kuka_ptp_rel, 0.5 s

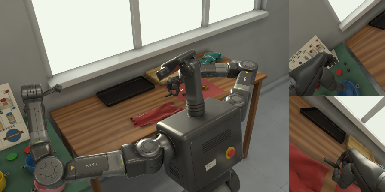R joints 105 63 -87 121 -119 75 -117, 524 -251 63, 0 0 -100, 100 -4 0, 2, tips 18 34 106, 18 57 108, 7 45 62, -10 42 56, -22 41 51. L joints 108 72 -62 88 81 -87 14, 545 463 222, 1 0 -100, -100 0 -1, 72, tips 15 -3 125, 21 -90 126, 4 -91 125, -13 -91 122, -28 -93 108. Torso joints 146. Base. Camera -510 584 937, 71 -44 -55, -56 -83 -6

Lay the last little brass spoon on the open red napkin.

R: PTP_REL {A1 -1.79, A2 9.99, A3 1.16, A4 -3.45, A5 3.50, A6 -6.16, A7 -11.81}
R: GRIP(0.0)
L: PTP_REL {A1 -0.06, A2 0.02, A3 -0.01, A4 -0.03, A5 0.00, A6 0.06, A7 -0.04}
L: GRIP(72.1)
